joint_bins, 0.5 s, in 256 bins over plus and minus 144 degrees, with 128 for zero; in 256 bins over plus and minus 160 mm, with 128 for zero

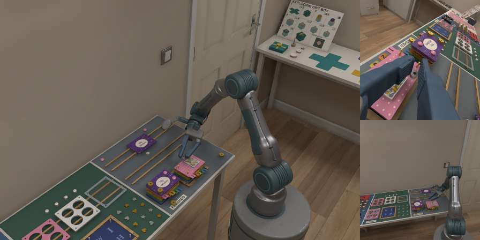R joints 36 33 113 50 84 20, 450 -72 904, 6 89 -45, 99 0 13, 13. Torso joints 58. Base. Camera 90 1227 2148, 22 -76 -61, -95 -31 4

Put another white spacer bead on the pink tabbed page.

127 128 128 129 127 128 28 128 128 128 128
